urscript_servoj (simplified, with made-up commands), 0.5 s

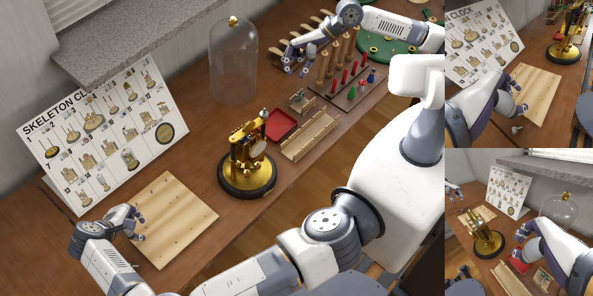R joints 49 64 -42 108 100 -61 18, 509 -209 284, -24 52 -82, 91 42 0, 19, tips 15 30 124, 24 64 126, 6 64 125, -10 40 66, -21 39 60. L joints 63 73 -80 76 132 -60 -45, 506 404 143, -27 -35 -90, -79 61 0, 22, tips 15 -21 124, 15 -72 126, 7 -44 74, -10 -40 66, -21 -39 59. Torso joints 719. Base. Camera -87 645 1322, 43 -40 -81, -70 -71 -2
right: servoj([0.8465, 1.1252, -0.7329, 1.8822, 1.7527, -1.0563, 0.3136])
right: rq_move(205)
right: set_thumb([0.015, 0.030, 0.124])
right: set_index([0.024, 0.064, 0.126])
right: set_middle([0.006, 0.064, 0.125])
right: set_ring([-0.010, 0.040, 0.066])
right: set_little([-0.021, 0.039, 0.060])
left: servoj([1.1005, 1.2697, -1.3951, 1.3298, 2.3084, -1.0499, -0.7804])
left: rq_move(198)
left: set_thumb([0.015, -0.021, 0.124])
left: set_index([0.015, -0.072, 0.126])
left: set_middle([0.007, -0.044, 0.074])
left: set_ring([-0.010, -0.040, 0.066])
left: set_little([-0.021, -0.039, 0.059])
set_torso([0.719])
set_base([0.000, 0.000, 0.0000])

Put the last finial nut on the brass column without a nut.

right: servoj([0.8486, 1.1257, -0.7320, 1.8826, 1.7539, -1.0584, 0.3146])
right: set_ring([-0.010, 0.040, 0.065])
left: servoj([0.9999, 1.2087, -1.4217, 1.0363, 2.4168, -1.0459, -1.0953])
left: set_index([0.015, -0.072, 0.125])
left: set_ring([-0.010, -0.041, 0.066])
set_torso([0.718])
set_base([0.000, 0.000, -0.0001])
